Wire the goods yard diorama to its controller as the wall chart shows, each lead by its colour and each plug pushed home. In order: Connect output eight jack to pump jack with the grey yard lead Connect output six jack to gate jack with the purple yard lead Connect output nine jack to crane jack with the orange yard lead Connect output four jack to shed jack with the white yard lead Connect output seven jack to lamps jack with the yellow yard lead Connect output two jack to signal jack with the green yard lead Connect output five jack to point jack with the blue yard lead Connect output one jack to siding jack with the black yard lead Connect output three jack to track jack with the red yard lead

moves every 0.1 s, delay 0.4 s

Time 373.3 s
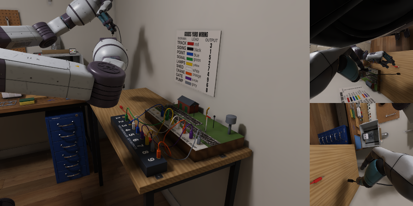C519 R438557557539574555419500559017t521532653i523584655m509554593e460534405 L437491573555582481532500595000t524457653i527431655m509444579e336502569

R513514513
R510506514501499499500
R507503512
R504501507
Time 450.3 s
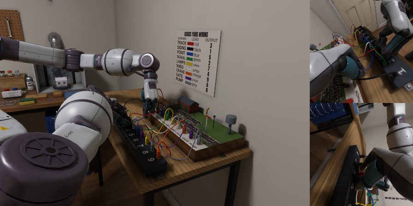C519 R466589465564570531472483595016t523533654i523583656m509555593e457546310 L489589483484598509465486592000t522453654i525435655m509445579e386535539

R480465496491496497500e516470514 L495500499t500509499i498482501m499500508
R485469498492496498500e515471516 L498497499t500508500i498481500m500499507
R489475499493497499500 L500493499t500504500i500494499m500500503
R495485499 L502489499t500501500i500501499m500500503e503492500
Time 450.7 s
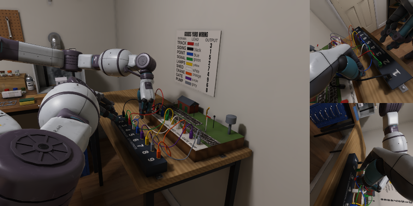C519 R453578459565570529469489594014t522534654i523582655m509555593e460539310 L484589482484598509465486592000t522456654i525435655m509446584e383535542

R498495500498500500500 L503486498
R500500500 L503482498
L503479497t500499500
L505471498
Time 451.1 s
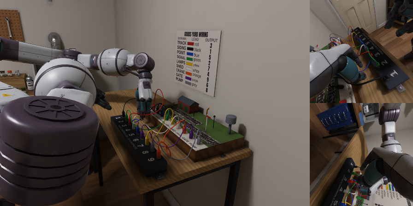C519 R447566458566570526464499593013t522534654i523581655m509555593e465530315 L483587482484598509465486592012t522464653i523418655m509446592e383534542

L506466497e508482498
L506462497e509479498
L506462497e509480497
L505461500e508481498
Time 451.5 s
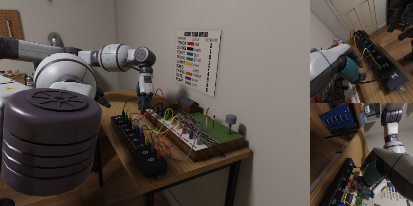C519 R447566458566571525464500593013t522534654i523581655m509555593e465529315 L485579481484598509465486592010t522464653i523420655m508446593e385530542

L502462506e505481500
L496469517e496485506
L490476527e488488512
L486486534e482494516
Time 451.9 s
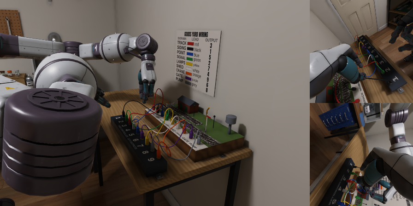C519 R447566458566571525464500593013t522534654i523581655m509555593e465529316 L487563480484598509465486592010t522463653i523420655m508446593e389521541

L485491535e481496516
L486493532
R500500500 L489494526
L494497515
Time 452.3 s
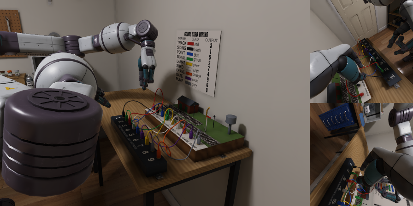C519 R447566458566571525464500593013t522534654i523581655m509555593e465529315 L485551488484598509465486592010t522463653i523420655m508446593e384516545

hold
L500500500
hold
hold
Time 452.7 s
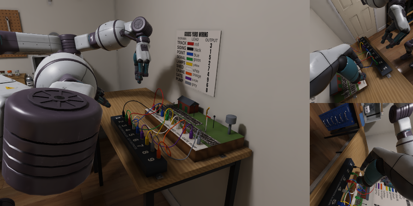C519 R447566458566571525464500593013t522534654i523581655m509555593e465529316 L479548501485598509464486592010t522463653i523420655m508446593e378516550

hold
hold
hold
hold
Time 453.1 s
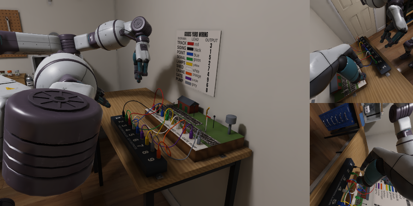C519 R447566458566571525464500593013t522534654i523581655m509555593e465529316 L479548501484598509465486592010t522463653i523420655m508446593e378515550

hold
hold
hold
hold
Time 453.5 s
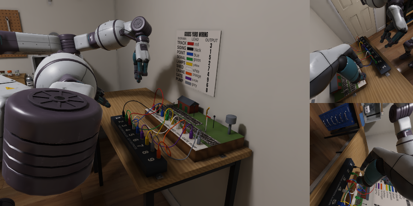C519 R447566458566571525464500593013t522534654i523581655m509555593e465529316 L479548501484598509465486592010t522463653i523420655m508446593e378515550

hold
hold
hold
hold
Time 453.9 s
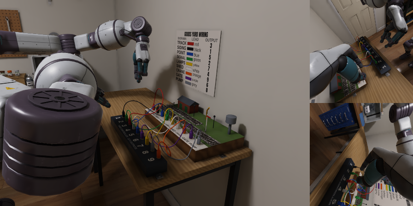C519 R447566458566571525464500593013t522534654i523581655m509555593e465529316 L479548501484598509465486592010t522463653i523420655m508446593e378515550

done
